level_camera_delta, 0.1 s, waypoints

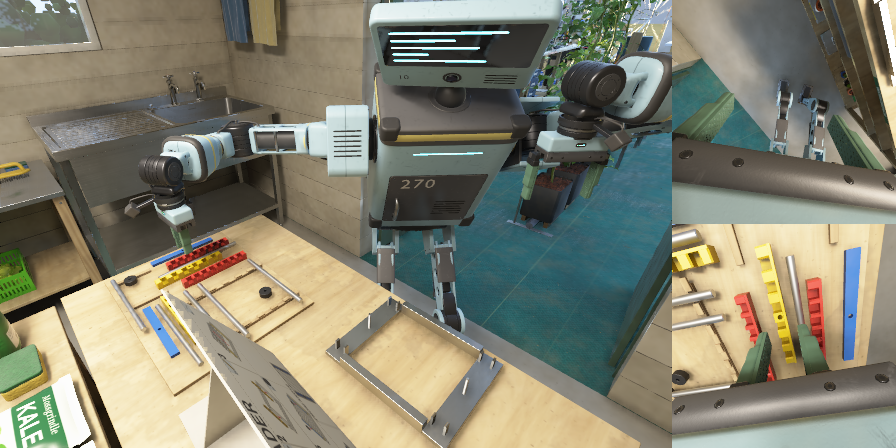R -405 505 753, 0 100 1, -72 0 70, 32. L 444 322 650, 0 100 0, -100 0 0, 110. Base. Camera 597, -1 51 86, 100 2 0

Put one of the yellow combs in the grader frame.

R500535495500499500500 L500499499499500500500 B500500500
